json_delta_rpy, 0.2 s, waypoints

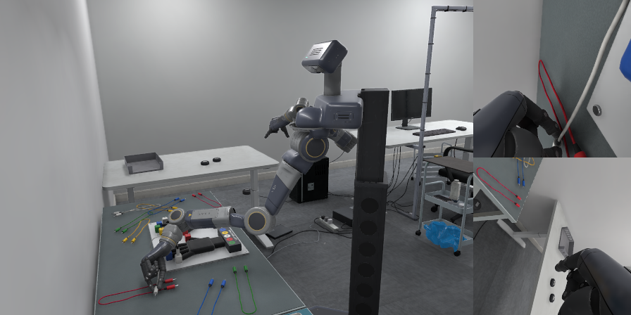R 351 -446 1092, 20 -61 -76, 95 31 0, 72, tips 15 -12 123, 15 106 124, 6 43 74, -10 40 66, -21 39 60. L 520 508 778, -46 57 -68, -77 -64 -1, 0, tips 11 -38 124, 22 -56 127, 6 -44 64, -10 -41 58, -21 -40 52. Base. Camera -86 1321 1451, 34 -90 -25, -94 -35 -4

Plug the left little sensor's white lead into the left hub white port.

{"right": {"position": {"x": 0.6, "y": 0.2, "z": 0.0}, "thumb": {"thumb_x": -0.2, "thumb_y": 0.3, "thumb_z": 0.1}, "index": {"index_x": 0.2, "index_y": 0.1, "index_z": 0.4}, "middle": {"middle_x": 0.0, "middle_y": 0.0, "middle_z": -0.1}, "ring": {"ring_x": 0.0, "ring_y": 0.2, "ring_z": -0.1}, "little": {"little_x": 0.3, "little_y": -0.8, "little_z": 0.5}}, "left": {"position": {"x": -0.2, "y": -2.6, "z": -4.6}, "rotation": {"roll": -0.7, "pitch": 0.2, "yaw": -0.2}, "thumb": {"thumb_x": 5.0, "thumb_y": -14.0, "thumb_z": -4.5}, "index": {"index_x": -2.5, "index_y": 17.0, "index_z": -6.5}, "middle": {"middle_x": 0.0, "middle_y": -1.0, "middle_z": -1.8}, "ring": {"ring_x": -1.0, "ring_y": -0.9, "ring_z": -0.9}, "little": {"little_x": 0.3, "little_y": -0.1, "little_z": -0.2}}}
